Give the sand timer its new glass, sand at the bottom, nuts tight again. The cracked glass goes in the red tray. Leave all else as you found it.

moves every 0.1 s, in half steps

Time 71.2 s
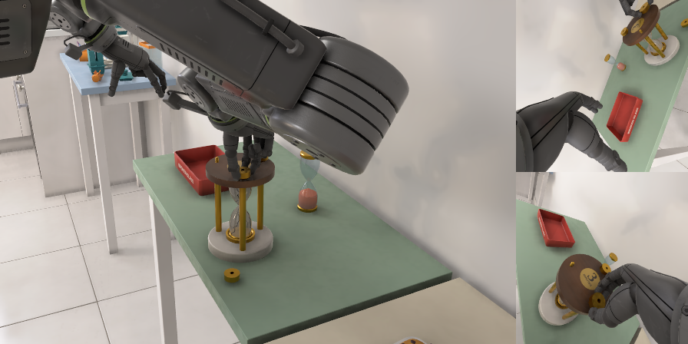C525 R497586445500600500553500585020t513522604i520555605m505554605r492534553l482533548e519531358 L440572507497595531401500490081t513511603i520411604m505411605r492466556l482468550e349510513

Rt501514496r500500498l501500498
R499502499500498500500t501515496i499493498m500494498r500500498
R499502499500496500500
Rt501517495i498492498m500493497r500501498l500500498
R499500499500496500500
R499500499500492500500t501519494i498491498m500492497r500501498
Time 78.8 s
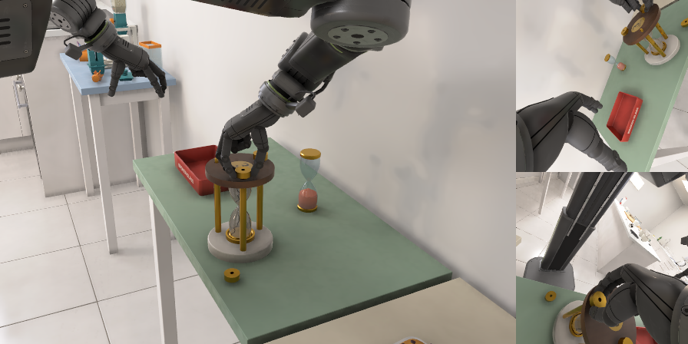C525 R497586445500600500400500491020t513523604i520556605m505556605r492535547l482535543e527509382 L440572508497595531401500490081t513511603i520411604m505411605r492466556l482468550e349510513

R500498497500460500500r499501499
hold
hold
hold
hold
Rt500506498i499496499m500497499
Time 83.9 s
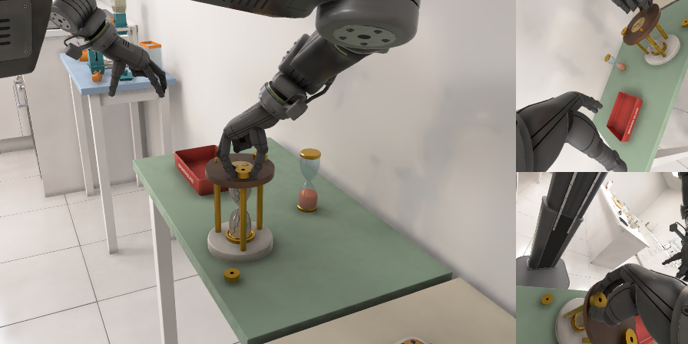C525 R497586444500600500400500508020t513524604i520556605m505556605r492536547l482535543e528508378 L441572507497595531401500490081t513511603i520411604m505411605r492466556l482468550e349510513

R499498499499420501500
R499498499500456500500
hold
hold
hold
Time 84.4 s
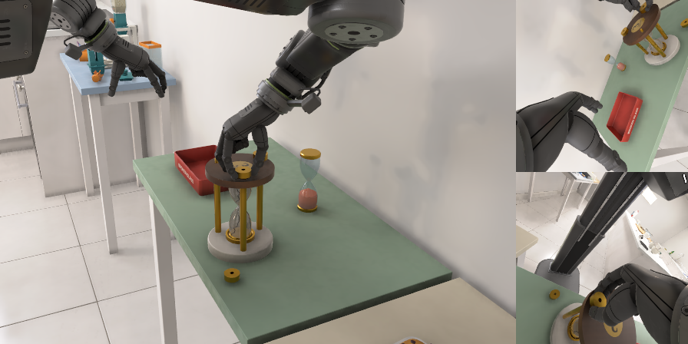C525 R497586444500600500402500481020t513523604i520555606m505556605r492536547l482535543e526509386 L440572507497595531401500490081t513511603i520411604m505411605r492466556l482468550e349510513

hold
Rt500508498i499496499m500496499
R497498497500508500500t499500500i500499500m500499500
R497498497500538500500t500499500i500501500m500501500e506494475
R497498497500574500500t500499500i500502500m500502500
R497498497500606500500t500499500i500503500m500503500e513486424
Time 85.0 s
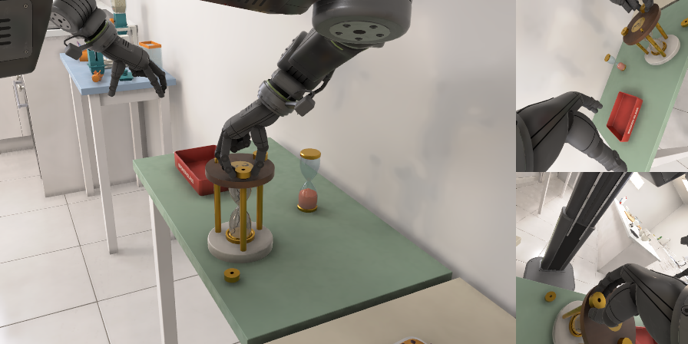C525 R497586445501600500400501506024t513521605i520558606m505558605r492536547l482535543e527508383 L440572508497595531401500490081t513511603i520411604m505411605r492466556l482468550e349510513

R499498496500626500500t500498500i500503500m500503500
R499498496500630500500t500494500i500506500m500505500r500500502l500500502e510466421
R499498496503628500500i500504500r500499503l500499503
R500498497503614500500t500497500r500498504l501497503e505460459
R497496500503600503500r500499505l501499504
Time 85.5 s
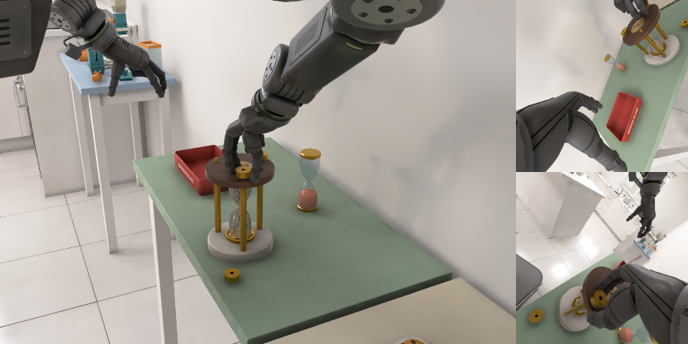C525 R497586444502600499441502580035t512515605i520563606m505563605r492534551l482533546e529501368 L440572507497595531401500490081t513511603i520411604m505411605r492466556l482468550e349510513

R496496501503592503500l500500503
R496496501503596503500
R500498500503608500500r500500502l500500501
R503496500504622499500l500500501
R503496500504628496500
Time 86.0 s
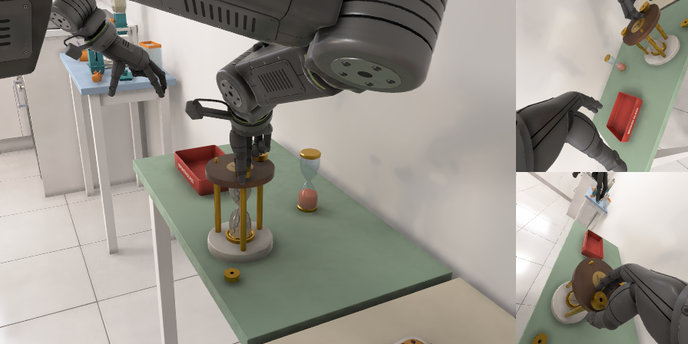C525 R496586444499600498509502600035t512515605i520563606m505563605r492534555l482533549e526513359 L440572507497595531401500490081t513511603i520411604m505411605r492466556l482468550e349510513

R501496501506622497500e481570526
R501498501504588499500
R500500500503550497500
hold
hold
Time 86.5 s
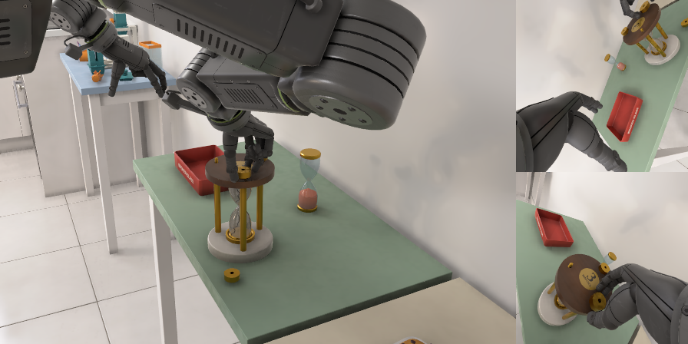C525 R497586444500600500555500584035t512515605i520563606m505563605r492534555l482533549e524522362 L440572508497595531401500490081t513511603i520411604m505411605r492466556l482468550e349510513

hold
R499498499
Rt500505500i500493500m500495500
R500500500500498500500t500511500m500489500
Rt500505500i500493500m500493500
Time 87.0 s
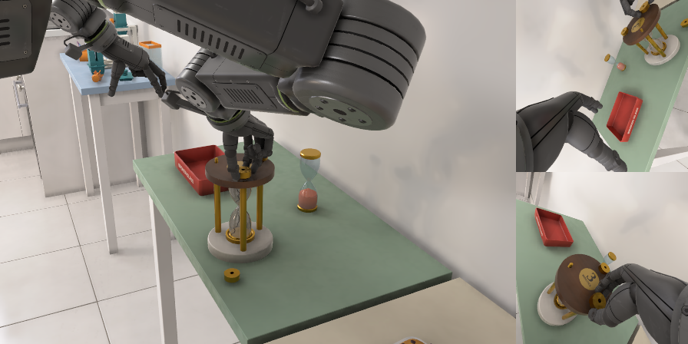C525 R497586444500600500554500584023t512521605i520557606m505556605r492534555l482533549e524522363 L440572507497595531401500490081t513511603i520411604m505411605r492466556l482468550e349510513

R500500497499496501500t500505500i500495500m500495500
Rt501505499i499496499m500499499
R499500499500496500500t501512497i499494498m500496498r500500498l501500499
Rm500495498l501500498
Rr500500498
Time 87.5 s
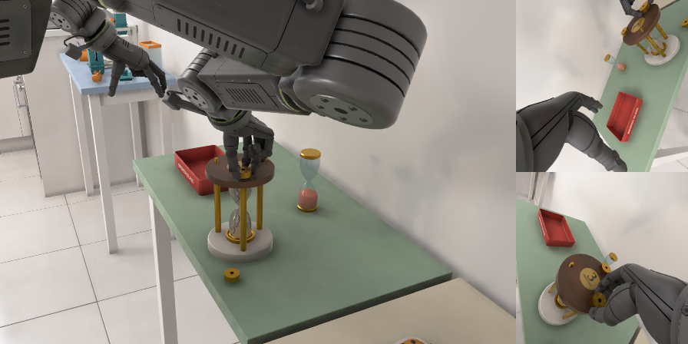C525 R497586444500600500552500585020t513522605i520555606m505555605r492534553l482533548e524522362 L440572507497595531401500490081t513511603i520411604m505411605r492466556l482468550e349510513

R499498499500482500500t501511497r500500498l500500498
R500498497500448500500r500500498l500500498
R501496499500416500500r500500498e513448473
R503498497500396500500r500500498l500500498
R503498497501394501500t500512496i499493498m500495498r500500498
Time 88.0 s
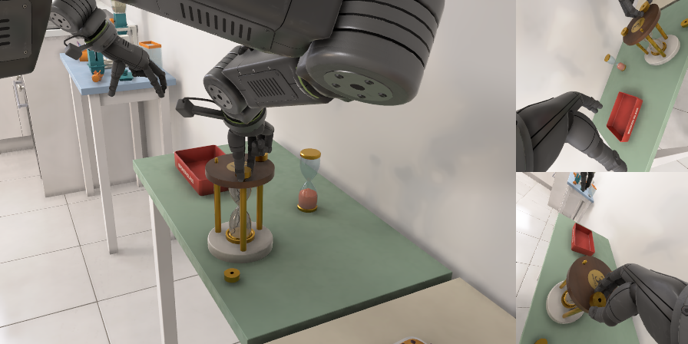C525 R497586444500600499509501600020t514523604i520555606m505555605r492534550l482533545e526516359 L440572507497595531401500490081t513511603i520411604m505411605r492466556l482468550e349510513

R501498499501402501500t500514496m500494498r500500498l500501498e521420525
R501498499501414501500t500515495i498491497m500493497r499500498
R501498499501426501500r499501498e515422560
R501498499500432500500t499512497i499493498m500494498l500501499e509450550
R500498497501432499500t499509498i499494499m500496499r500501499e502488531
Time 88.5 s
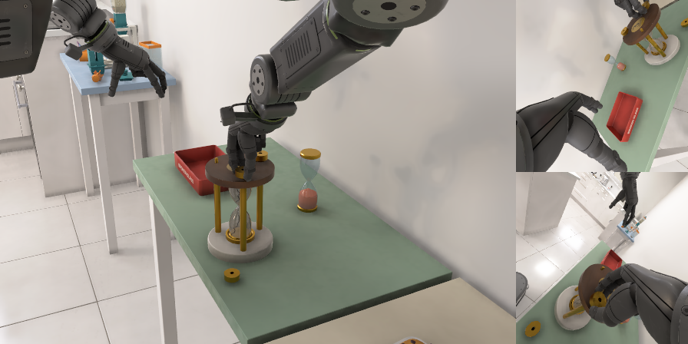C525 R497586444500600499453500588020t513523604i520556605m505555605r491535548l482535543e529501366 L440572508497595531401500490081t513511603i520411604m505411605r492466556l482468550e349510513

R497498497499422499500t499511497i499493498m500495498r500501499
R497496497500408500500t499513497i499491498m500494498r500501499
R497496497500392503500t499514496i499490497m500493497
R499498499500378503500
R497498497500372503500e489528585
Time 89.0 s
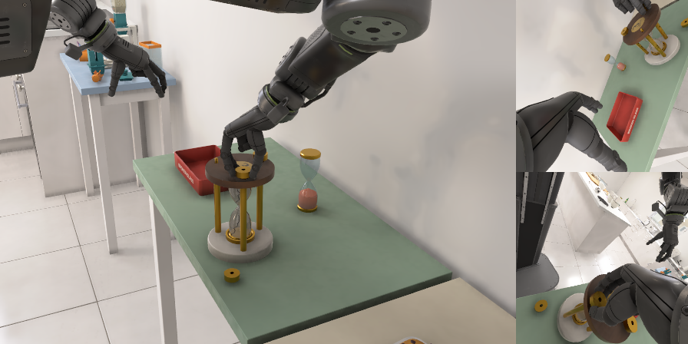C525 R497586444501600500407501537019t513524604i521555605m505555605r491536547l482535543e528506372 L440572507497595531401500490081t513511603i520411604m505411605r492466556l482468550e349510513

R497498497500374503500e486512599
R497498497500396503500
R499498499499434501500
hold
R499498496499488499500
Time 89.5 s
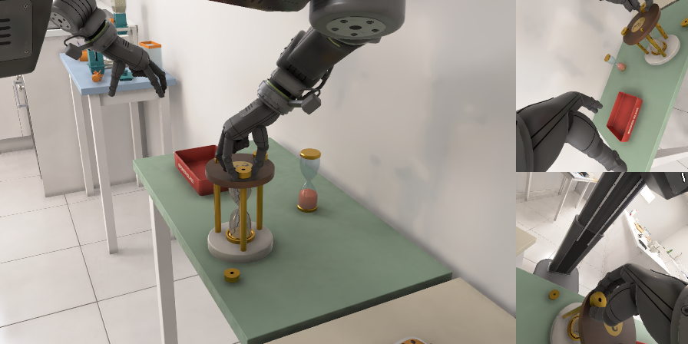C525 R497586444500600500402500482019t513523604i521555605m505555605r491536547l482535543e526508386 L440572507497595531401500490081t513511603i520411604m505411605r492466556l482468550e349510513

hold
Rt500512496i498493498m501494498
Rt500509498i498494499m501495499
hold
Ri499494498
Rt500510497
